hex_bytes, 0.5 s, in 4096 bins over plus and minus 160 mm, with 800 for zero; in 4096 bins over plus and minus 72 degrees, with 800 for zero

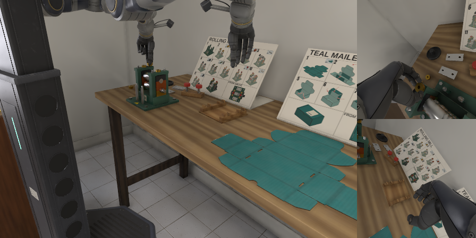R 184 164 833, 0 100 0, 27 0 96, 44, tips 15 17 124, 22 76 126, 4 76 126, -13 76 121, -27 78 109. L -133 233 1182, 0 100 -1, 17 0 -99, 18, tips 15 -30 124, 24 -63 126, 6 -63 125, -10 -40 62, -21 -39 55. Base. Camera 411, 0 41 91, 100 0 0

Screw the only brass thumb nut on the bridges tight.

8057FF7FD8008008008BD8008008008008008008008008008008008008008008008067F9803801800D22F758067D47F380181E7FA8008137F88027F47D37F97F97DB800800800
